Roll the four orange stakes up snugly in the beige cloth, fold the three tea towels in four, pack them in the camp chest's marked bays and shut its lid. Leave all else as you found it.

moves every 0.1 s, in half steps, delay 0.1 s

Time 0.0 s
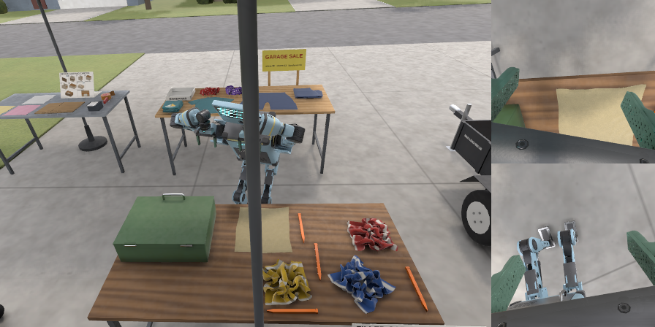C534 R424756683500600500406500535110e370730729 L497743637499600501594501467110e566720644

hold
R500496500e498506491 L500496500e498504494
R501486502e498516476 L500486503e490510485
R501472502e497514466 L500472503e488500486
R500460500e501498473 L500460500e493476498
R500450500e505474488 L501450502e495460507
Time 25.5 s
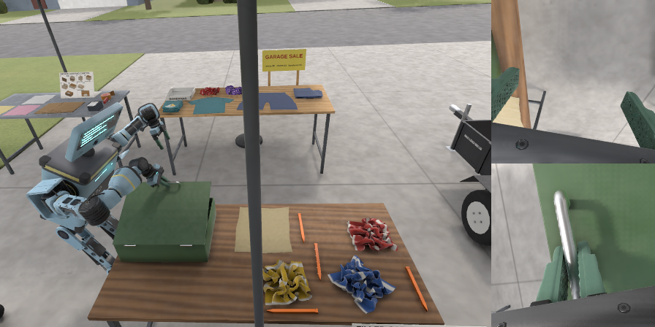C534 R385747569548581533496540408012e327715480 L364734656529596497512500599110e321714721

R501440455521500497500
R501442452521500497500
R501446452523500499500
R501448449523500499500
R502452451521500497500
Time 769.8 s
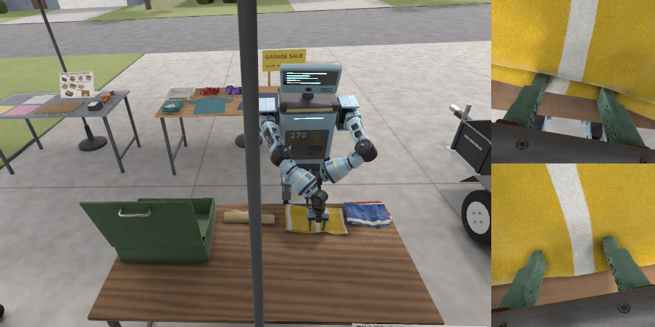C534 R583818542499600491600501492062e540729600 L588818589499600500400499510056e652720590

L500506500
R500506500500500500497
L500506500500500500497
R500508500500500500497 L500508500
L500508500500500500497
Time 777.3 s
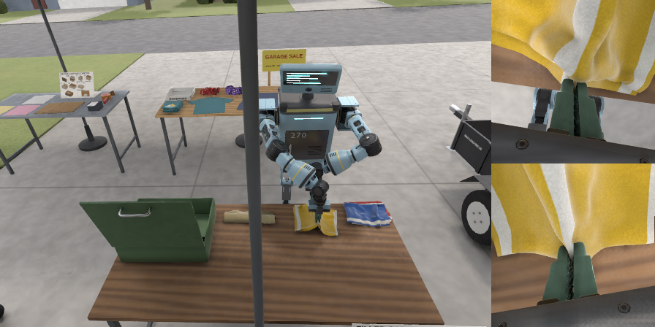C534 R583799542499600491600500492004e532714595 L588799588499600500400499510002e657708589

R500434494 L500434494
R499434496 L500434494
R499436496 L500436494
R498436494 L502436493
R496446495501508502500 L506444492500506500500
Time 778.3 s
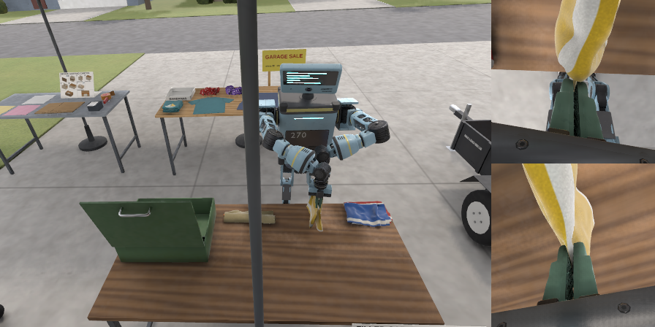C534 R580771540497600491597501474004e527698595 L593771584499600500404499527002e667692592

R486490496500526500500 L524490482500526500500
R486496496500526500500 L524494479500526500500
R486496496500526500500 L525496476500526500500
R486496496500526500500 L523496475500526500500
R486496496500526500500 L523496475500526500500
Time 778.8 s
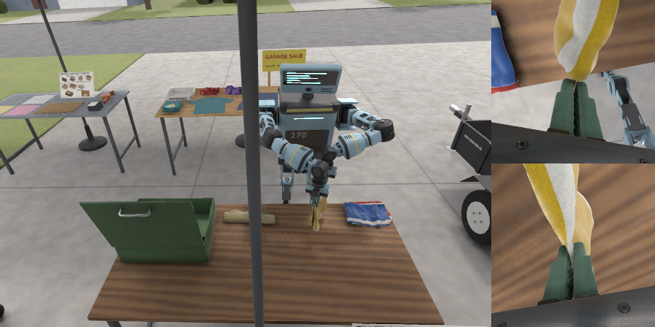C534 R577769539495600492588500452004e525697595 L600768579499600500413499550002e673692593

R489496496500526500500 L522496473502526499500
R489496496500526500500 L521496472502526499500
R489496496500526500500 L519496470500526500500
R489496496500526500500 L521496469500526500500
R492494497500526500500 L520496467500526500500e507496502
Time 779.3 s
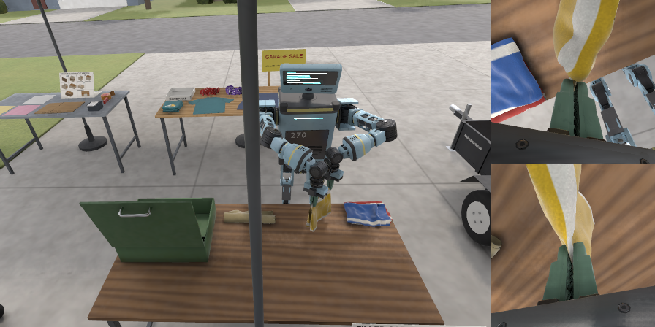C534 R573768538494600493573500432004e525696595 L605767571499600501428499569002e676693594

R492496497500526500500 L518496466500526500500
R492496497500526500500 L517496464500526500500
R493496495500526500500 L516494463499526498500
R495496497501526502500 L514496461499526498500
R496496498501526502500 L514496461500526500500
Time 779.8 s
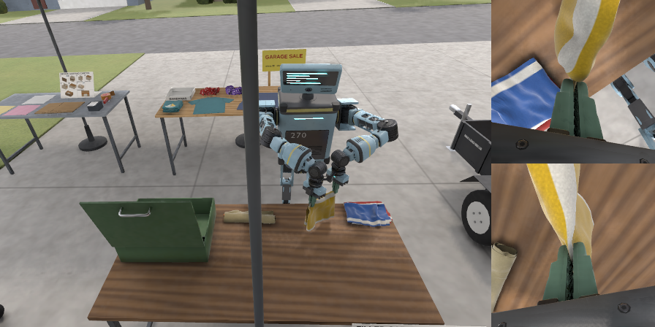C534 R571766537492600495554500416004e525696595 L610766561500600501447499585002e676693594

R495496497500526500500 L514496461500526500500
R496496495500526500500 L513496460500526500500
R497496497500526500500 L512496458500526500500
R499496498500526500500 L510496457500526500500
R499496496500526500500 L510494457500526500500
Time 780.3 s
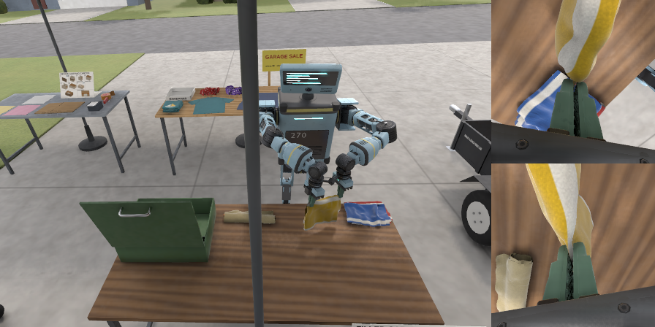C534 R570765536491600498532501405004e527696595 L614765550500600501469499595002e674695593

R500496494500526500500 L508494457500526500500
R502496496500526500500 L509496455500526500500
R502496496500526500500 L508496454499526498500
R503496495500526500500 L505496456499526498500
R503496497500520500500 L504496465500522500500
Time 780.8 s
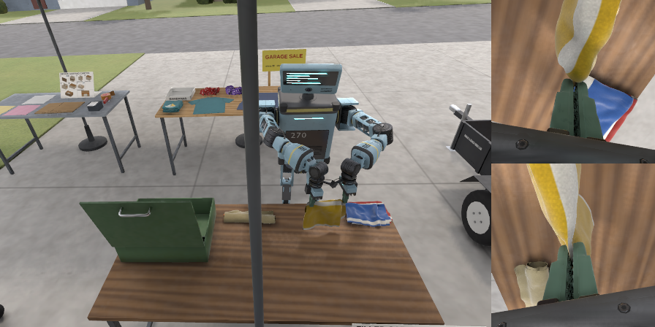C534 R570764535491600500510500401004e529696595 L616764539500600501491499600002e670697592

R502498499500514500500 L505498475500516500500
R500498497500508500500 L501498486
hold
hold
hold
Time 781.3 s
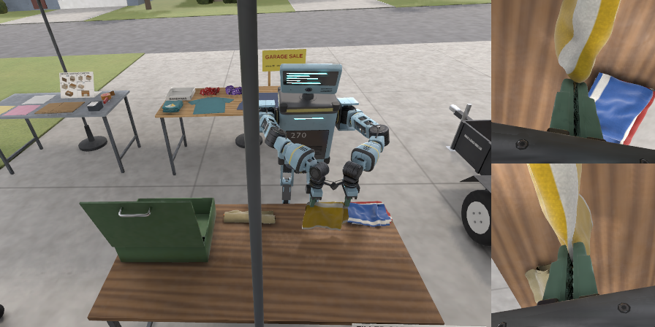C534 R571764534491600501499501400004e531697595 L616763533500600501503499600002e665698591

hold
hold
hold
hold
hold
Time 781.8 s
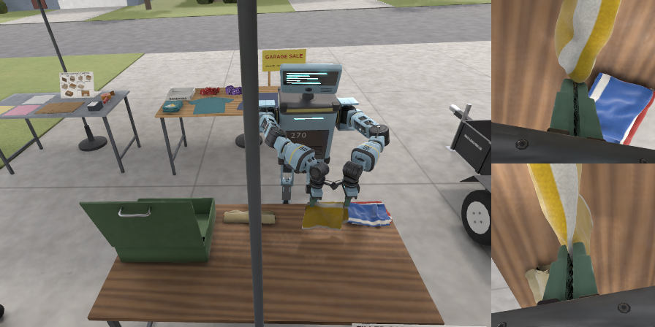C534 R571764534491600501499501400004e531697595 L616763533500600501502499600002e666698591

hold
hold
hold
B500501500
B501504500
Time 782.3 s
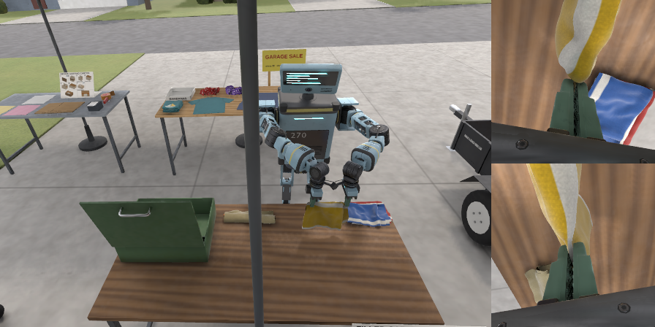C534 R571764534491600501499501400004e531697595 L616763533500600501502499600002e666698591

B502508500
B504513500
B505518499
B506522499
B506525499
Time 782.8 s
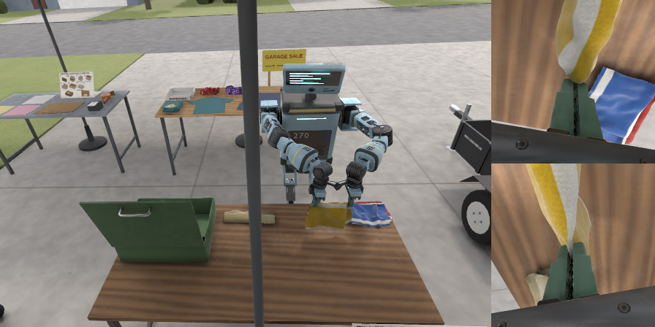C534 R577764532491600501499501400004e539697593 L622763531500600501502499600002e673698588

B507528500
B508531500
B509533499
B510535499
B510537499
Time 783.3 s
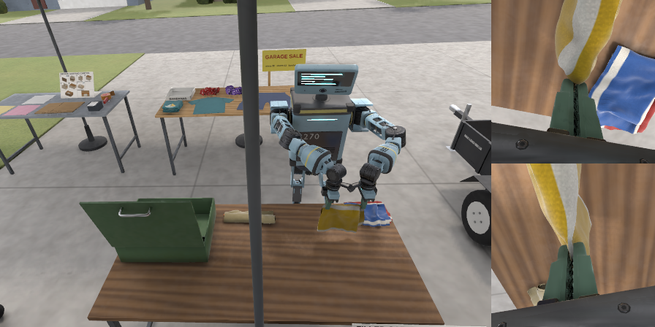C534 R593764527491600501499501400004e556697587 L638763526500600501503499600002e690698583

B510538499
B510538499
B510537499
B509536499
B509535499
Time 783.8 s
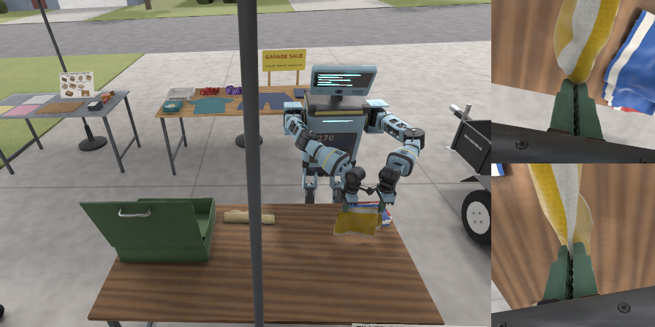C534 R613764520491600501498501400004e575697581 L658763519500600501503499600002e710698576

B509533500
B508530500
B507528499
R498500501 B507525499
B506521499
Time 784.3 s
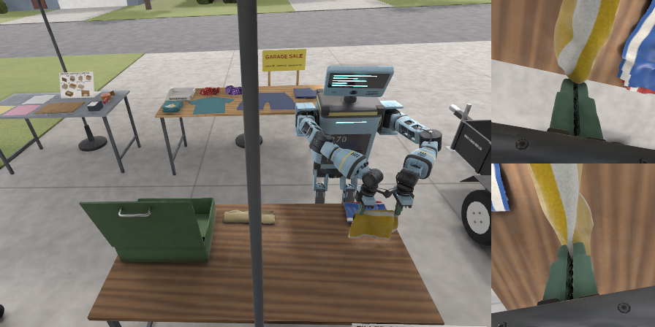C534 R629764515491600501498501400004e591697576 L674763514500600501503499600002e725698571

B504517500
B503513500
B502508500
B501504500
hold
